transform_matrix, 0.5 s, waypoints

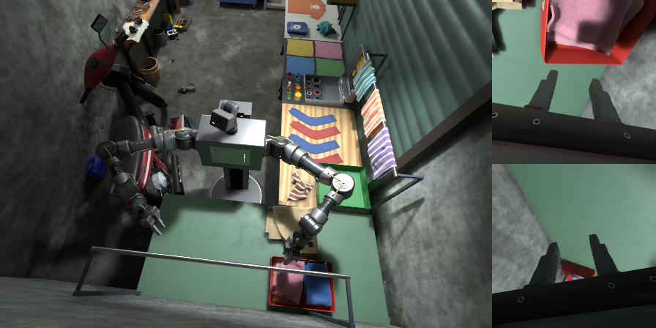R 523 -334 1008, 44 43 -79, -87 -2 -50, 43. L 599 338 1001, 37 -24 -90, 93 2 37, 46. Base. Camera 771 124 2278, -48 -3 -88, -9 100 2
right matrix: 0.227 -0.868 0.442 0.523 -0.902 -0.017 0.431 -0.334 -0.366 -0.497 -0.787 1.008; gripper: 0.043
left matrix: 0.070 0.928 0.366 0.599 0.972 0.020 -0.235 0.338 -0.225 0.372 -0.900 1.001; gripper: 0.046
base: 0.000 0.000 0.000

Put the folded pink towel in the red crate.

right matrix: 0.228 -0.868 0.442 0.523 -0.902 -0.017 0.431 -0.334 -0.367 -0.497 -0.787 1.008
left matrix: 0.019 0.958 0.286 0.708 0.992 0.018 -0.129 0.347 -0.129 0.286 -0.950 0.956; gripper: 0.049
